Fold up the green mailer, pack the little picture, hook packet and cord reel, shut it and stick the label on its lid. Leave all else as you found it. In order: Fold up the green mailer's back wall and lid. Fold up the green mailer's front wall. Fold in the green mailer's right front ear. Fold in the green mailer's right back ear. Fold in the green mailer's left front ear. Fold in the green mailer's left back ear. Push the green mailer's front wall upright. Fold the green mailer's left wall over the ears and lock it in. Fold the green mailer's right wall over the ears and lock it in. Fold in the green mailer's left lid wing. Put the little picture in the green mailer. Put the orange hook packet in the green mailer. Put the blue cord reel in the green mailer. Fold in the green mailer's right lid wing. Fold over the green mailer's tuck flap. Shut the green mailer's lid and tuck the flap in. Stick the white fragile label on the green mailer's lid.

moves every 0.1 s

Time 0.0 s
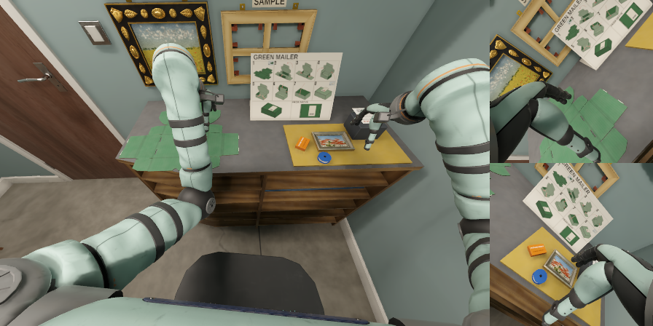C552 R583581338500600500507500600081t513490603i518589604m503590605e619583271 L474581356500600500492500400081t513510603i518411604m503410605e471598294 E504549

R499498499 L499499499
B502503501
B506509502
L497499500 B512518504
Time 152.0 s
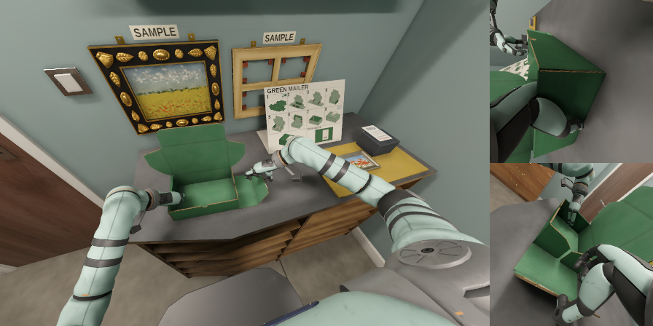C547 R517627344487599501401487504031t512509591i513567591m505537563e601594301 L440639331479583551404493473003t512470604i517455603m504454603e419623237 E482544

Rt501500499
Rt502501499
R504506501499498501500t502502499
R518510502499494500500
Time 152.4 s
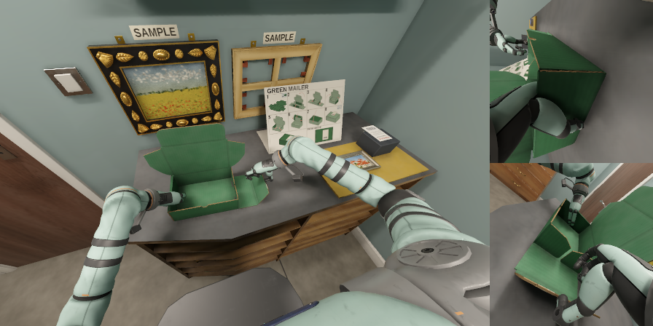C547 R518628345487599501401487503030t512509591i513567591m505537563e602594301 L440639331479583551404493473003t512470604i517455603m504454603e419623237 E482544

R525516503500492499500t502502499e507503490
R521521504
R512524503t499500500
R503524501t499500500
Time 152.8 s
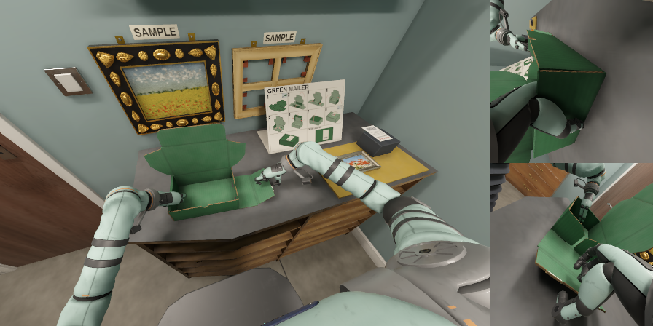C547 R527637346488599500401488496028t514511590i513567591m505537563e604596297 L440639331479583551404493473003t512470604i517455603m504454603e420623237 E482544

R495519500
R489509498
R485499497
R485491497
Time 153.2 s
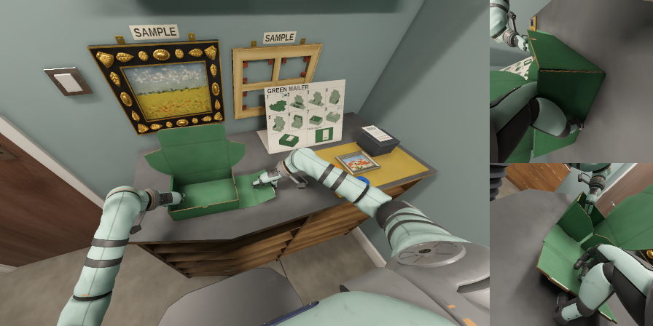C547 R524642345488599500401488496028t513511590i513567591m505537563e601599296 L440639331479583551404493473003t512470604i517455603m504454603e420623237 E482544

R484482497
R482472497
R477465496
R470461494
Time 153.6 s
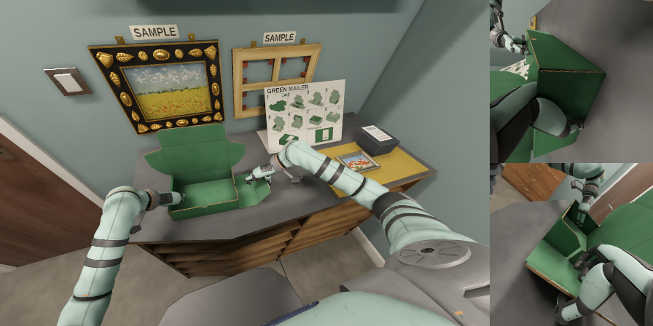C547 R515631343488599500401488496029t513511591i513567591m505537563e599596302 L440639331479583551404493473003t512470604i517455603m504454603e419623237 E482544

R462463492
R456470491e473496523
R453479490e467501520
R451489490
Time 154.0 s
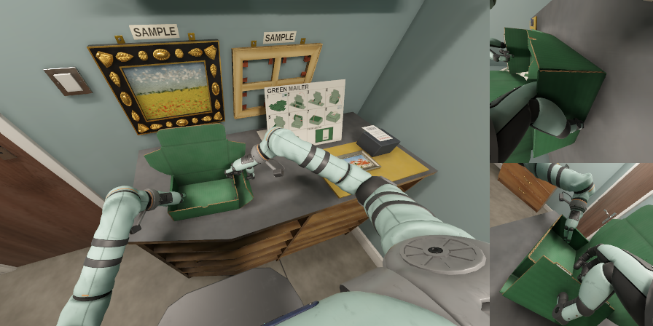C547 R500618339488599500401488496029t513511591i513567591m505537563e588593311 L440639331479583551404493473003t512470604i517455603m504454603e420623237 E482544

R460496492t500501500
R480499496
R504499501
R527498507
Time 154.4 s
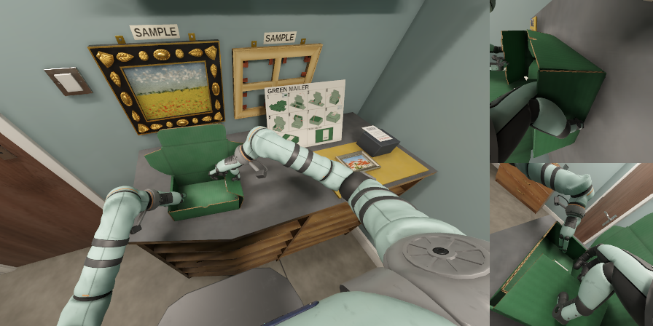C547 R488617337488599500401488496028t513511591i513567591m505537562e582593315 L441639331480583551404493473003t512470604i517455603m504454603e420623237 E482544

R540498510
R541499510
R539495510499499502500t500496502i500505503e528495486
R539485513499496505500t500491507i500506507
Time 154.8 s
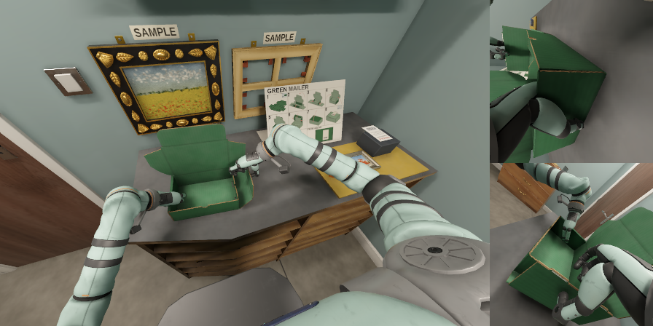C547 R505615341486599500401486496029t513511591i513568592m505537563e595590309 L440639331479583551404493473003t512470604i517455603m504454603e420623237 E482544

R540481515499494507500t500492507i500506507
R542486515499494507500i500505505
R542498514499494508500t500498502
R539514513499494508500
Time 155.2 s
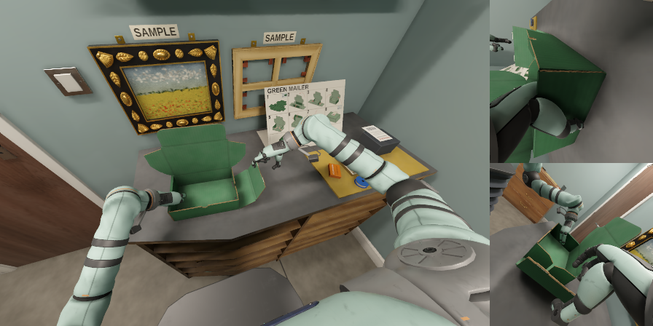C547 R524610347475597497404475487041t513503598i513576599m505537563e605587303 L440639331479583551404493473003t512470604i517455603m504454603e420623237 E482544

R530519510499495506500
R514512504
hold
hold
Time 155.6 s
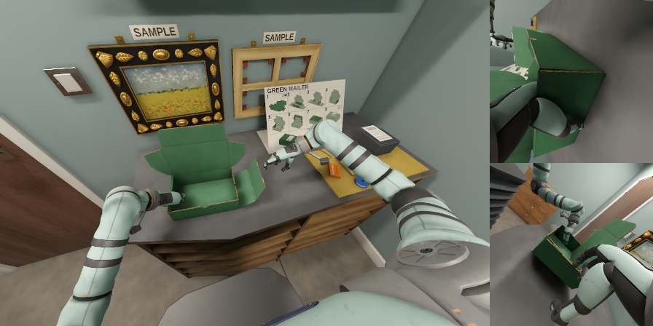C547 R531616349469595495406469483041t513503598i513576599m505537563e607589299 L440639330479583551404493473003t512470604i517455603m504454603e419623237 E482544

R498499501500500500500
hold
hold
hold
Rt500497503i501503503m499500508
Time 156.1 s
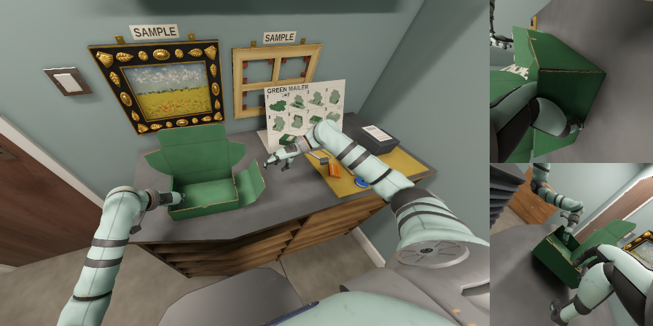C547 R531615349469595495407469483041t513503598i513576599m505537563e606589300 L440639331479583551404493473003t512470604i517455603m504454603e420623237 E482544

Rt500493505i502508505m499506525
Rt502489505i504508505m498529539
Rt502490503i504506503m499547534
Rt500494501m499543519
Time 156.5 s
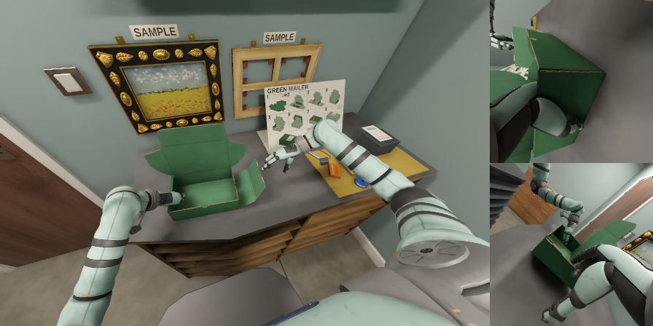C547 R531615349469595495407469483074t515491604i517586605m504568604e606589300 L440639331479583551404493473003t512470604i517455603m504454603e420623237 E482544

Ri501503500m499526504
Rt498499500m500514500
hold
Rm500505500
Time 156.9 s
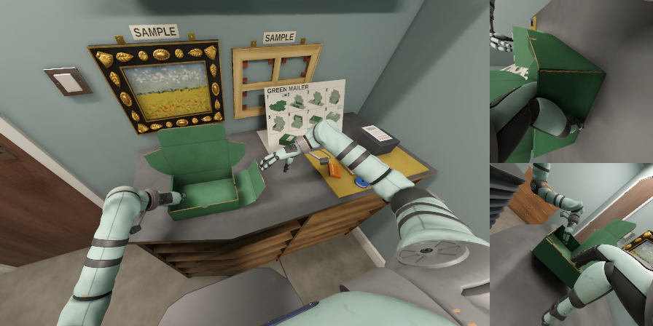C547 R531615349469595495407469483081t513490603i517589604m504589606e606589300 L440639331479583551404493473003t512470604i517455603m504454603e420623237 E482544

Rt500501500i500499500m500499499
R503500501500499500500t500506501i500494501m500493500
R506500502500497500500t500512501i500489501m500488500
R500508500t500515501i500486500m500487500
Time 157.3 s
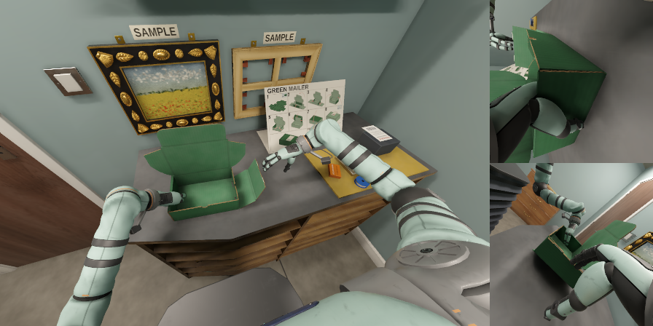C547 R533616349469595494407469481075t513495604i517583605m504583605e607589300 L440639331479583551404493473003t512470604i517455603m504454603e420623237 E482544

R490520498500499499500t500508500i500494500m500497500
R484526497t500513501i500493501m500497500
R483527497t500502500i500497500m500497500
R480516497499500503500t500510500i500493500
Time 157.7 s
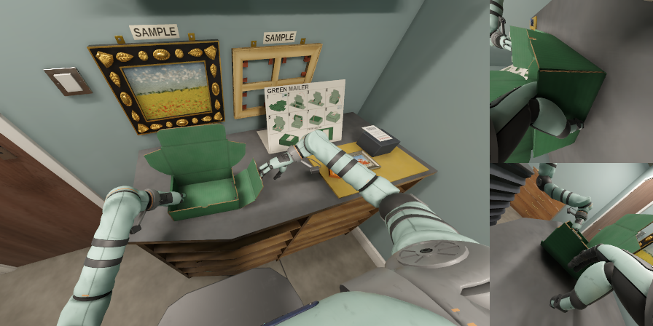C547 R527627348469595494407468480053t513508605i517572606m504575605e602595299 L440639331479583551404493473003t512470604i517455603m504454603e420623237 E482544

R475502495498500506500t501520497i500487499m500493499
R472490494498500509500t500498500i501501500m500498500
R471485494498500511500m500499500
R470487495498500511500
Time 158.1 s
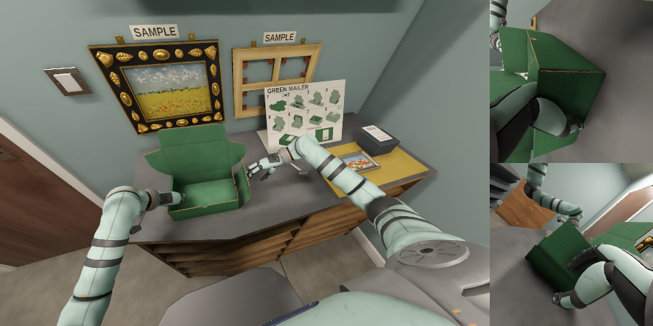C547 R516624346458590491412457481045t513513605i518569606m504571605e597600299 L440639331479583551404493473003t512470604i517455603m504454603e420623237 E482544

R469492494498500511500i500503500
R470497494498500510500
R472500494498500508500
R474502495499500505500
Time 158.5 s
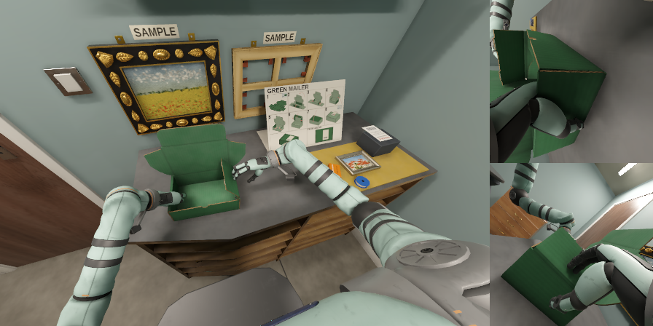C547 R503622343445583488419444483052t513507605i518571606m504572605e589606299 L440639331479583551404493473003t512470604i517455603m504454603e420623237 E482544

R477503496
R479504496501500498500i500502499
R481505497501500495500e488503504
R485507498502500491500
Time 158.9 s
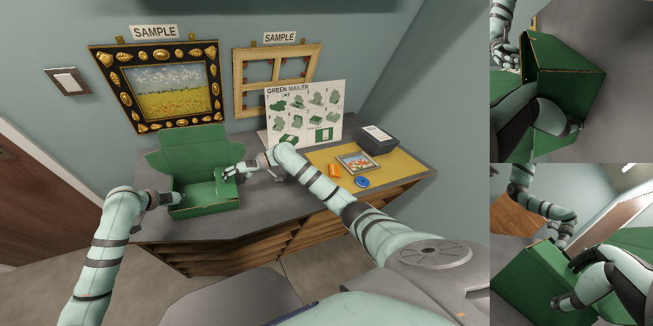C547 R493624341448585489417447482053t513507605i518572605m504571605e583608300 L440639331479583551404493473003t512470604i517455603m504454603e420623237 E482544

R488510498503500488500i500499501
R492511499503500485500t500501500i500497501m500499501
R496511500503500483500t500506499i500494500m500497500
R498510500503501484500t500506500
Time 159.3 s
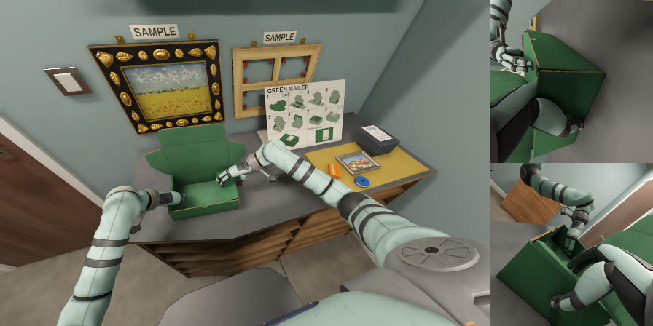C547 R491629340468595493407468480048t513509605i518569605m504570605e582604305 L440639331479583551404493473003t512470604i517455603m504454603e420623237 E482544

R499509500503501487500t500506500i500496500m500497500
R499508501503500488500t500507500i500495500m500496500
R499506501502500489500
R499506500502500490500i500495500m500496500
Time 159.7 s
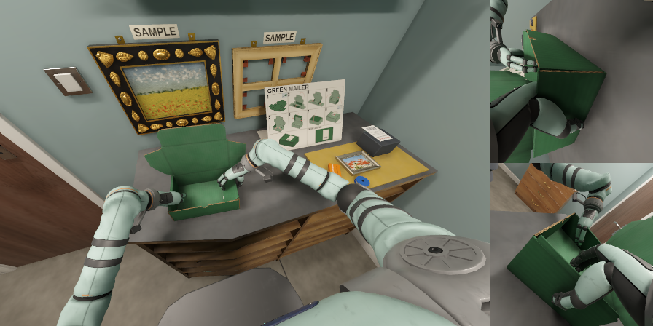C547 R492633340485599497403485480040t513513605i518565605m504566605e580600310 L440639331479583551404493473003t512470604i517455603m504454603e420623237 E482544

R500505500502500490500t500507499i500495500m500496500
R501504501505500493500t501508499i500494500m500496500
R501503501509500496500t501509498i500493499m500496499
R501503500512500498500t500510499i500493499m500495500
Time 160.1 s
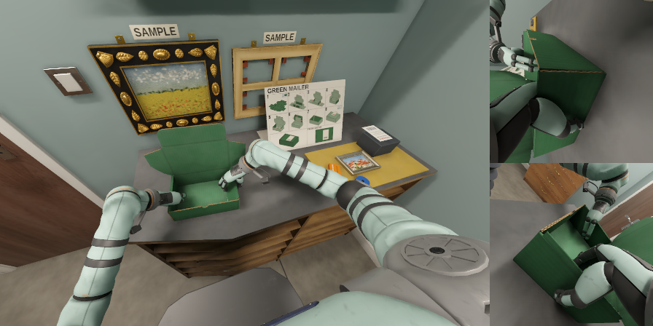C547 R493634341495600508402496479030t513518604i518560605m504562605e580599311 L440639331479583551404493473003t512470604i517455603m504454603e420623237 E482544

R501503500514500498500t500510498i499493498m500495499
R501502501515500500500t500510498i499492498m500496499
R502502501515501502500t500511498i499491498m500496499
R503502503514501503500t500511498i500491499
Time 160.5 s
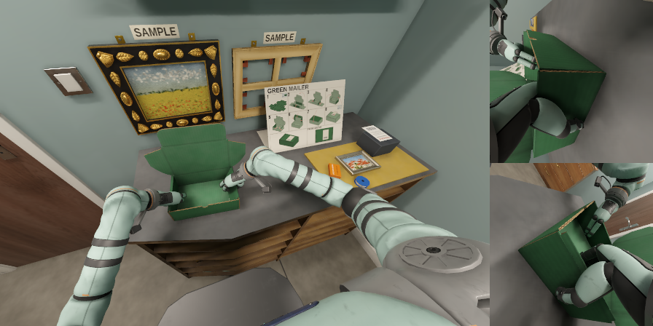C547 R493635341494595529402500479023t513522603i518558604m504558604e583601308 L440639331480583551404493473003t512470604i517455603m504454603e420623237 E482544

R503503504514500503500t500512497i500490498m500496499
R502503504514500503500t500512497i500488497m500495499
R501503503513500503500t500512497i499486497m500494499e505513483
R501502502510500502500t500512497i499486496
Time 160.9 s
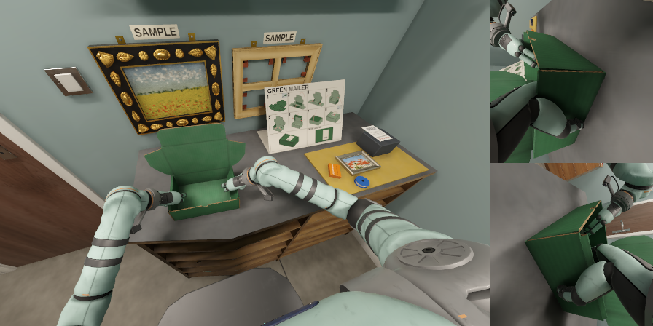C547 R494636342489588547402499479018t513525603i518556605m504555604e586606301 L440639331479583551404493472003t512470604i517455603m504454603e420623237 E482544

Rt500514496i499486496m500494499
Rt501515495i499485495m500494498
Rt501516495i499484495m500494498
Rt501517494i499484495m500493498
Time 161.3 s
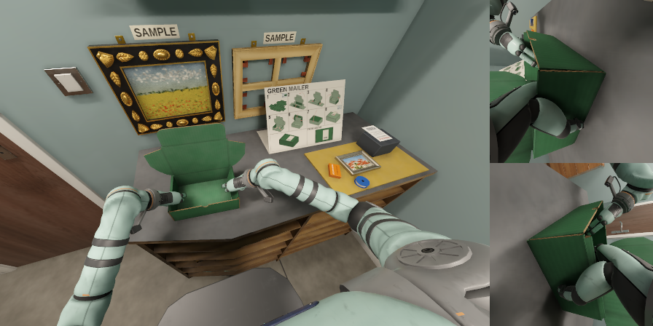C547 R494636342489586549402500479015t513526603i518554605m503554604e587607300 L440639331479583551404493472003t512470604i517455603m504454603e420623237 E482544

Rt501518494i499483495
Rt502520493i498482494m500493498
Rt502521492i498482493m500492497
Rt502523491i498481492
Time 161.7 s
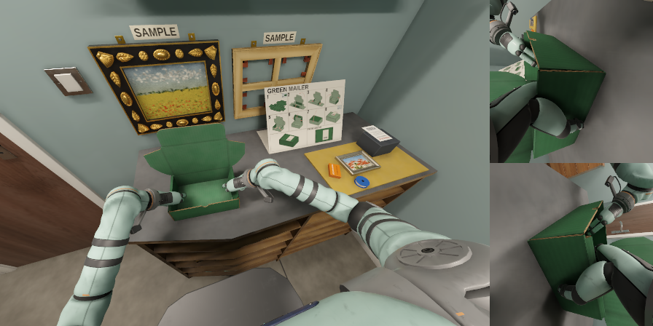C547 R494636342489586549402500479013t513527603i518553605m503552604e587607300 L440639331479583551404493472003t512470604i517455603m504454603e420623237 E482544

Rt503524491i499481492m501491497
hold
Rt503525489i499480491m501491496
hold
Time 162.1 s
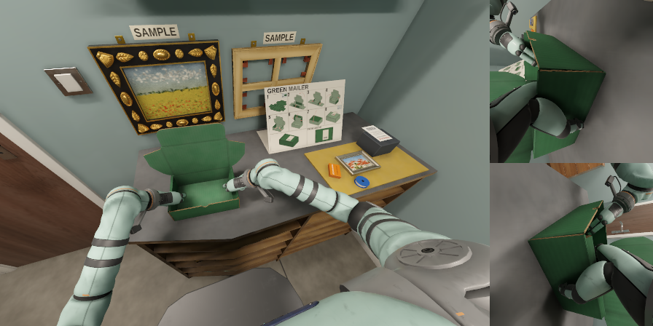C547 R494636342489586549402500479011t513528603i517552605m504551605e587607300 L440639331479583551404493472003t512470604i517455603m504454603e420623237 E482544

Rt503526488i499479491m500490495
hold
Rt504527487i499479490
Rt503528486
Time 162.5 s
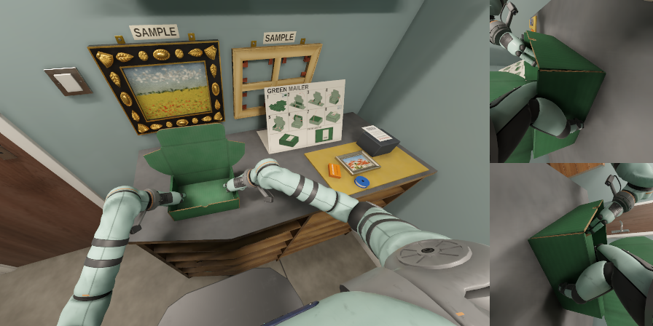C547 R494636342489586550402500479008t513529603i521549605m504549604e587607299 L440639331479583551404493472003t512470604i517455603m504454603e420623237 E482544

hold
R498503503502499500500i498479489
R498506504504499501500
R498508504504499501500
